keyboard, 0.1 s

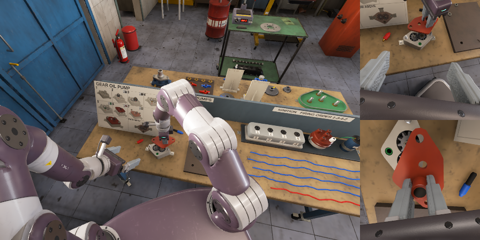R -81 797 473, 0 100 1, -6 -1 100, 23. L -214 622 293, 35 73 59, 85 1 -52, 94. Base. Camera 905, 0 79 61, 100 0 0

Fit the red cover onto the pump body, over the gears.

R> a9 w2 e3 x10
